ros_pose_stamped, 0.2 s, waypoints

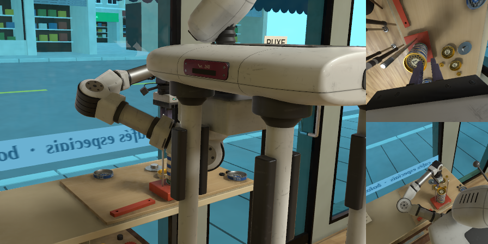R 588 -94 263, -1 0 -100, 100 0 -1, 20. Base. Camera -592 682 583, 79 -57 -21, -58 -81 1
pose: {position: {x: 0.5882, y: -0.0940, z: 0.2627}, orientation: {x: -0.707, y: -0.707, z: 0.002, w: 0.003}}
gripper: {position: 0.0203}
base: {forward: 0.0000, left: 0.0000, turn_left: 0.000}

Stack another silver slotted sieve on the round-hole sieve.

pose: {position: {x: 0.6359, y: -0.0685, z: 0.2467}, orientation: {x: -0.707, y: -0.707, z: -0.001, w: 0.001}}
base: {forward: -0.0001, left: -0.0002, turn_left: 0.000}
